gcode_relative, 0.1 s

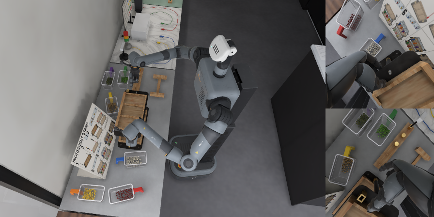R 537 -282 213, 17 75 -64, -12 -63 -77, 69, tips 16 -12 122, 29 104 124, 6 44 77, -13 40 67. L 555 127 205, -15 -74 -65, -14 -64 76, 23, tips 16 -27 124, 25 -67 124, 6 -67 125, -13 -40 67. Base. Camera 488 742 1462, -10 -54 -84, -99 12 5

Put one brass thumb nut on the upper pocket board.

T1 G91 G1 X0.0 Y0.0 Z0.0 A0.0 B0.0 C0.0 S66.9
T1 M100 (thumb) 0.9 4.3 1.1
T1 M100 (index) 0.0 -3.2 1.0
T2 G91 G1 X0.0 Y0.0 Z0.0 A0.0 B0.0 C0.0 S23.3
